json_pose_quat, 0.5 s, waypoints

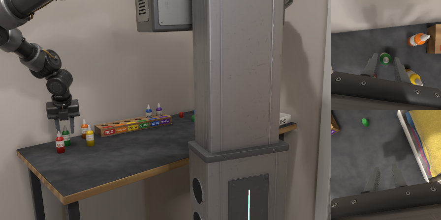R 454 -221 128, 21 1 -98, 7 -100 0, 30. L 482 395 62, 37 -1 -93, -1 -100 0, 38. Base. Camera -845 392 425, 93 -27 -23, -29 -96 -4
{"right": {"position": [0.454, -0.221, 0.128], "rotation": [0.003, -0.994, -0.035, -0.104], "gripper": 0.030}, "left": {"position": [0.482, 0.395, 0.062], "rotation": [0.001, 0.982, -0.007, 0.190], "gripper": 0.038}, "base": [0.000, 0.000, 0.000]}

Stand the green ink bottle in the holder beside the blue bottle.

{"left": {"position": [0.484, 0.395, 0.044], "rotation": [0.002, 0.981, -0.007, 0.193]}, "base": [0.000, 0.000, 0.001]}
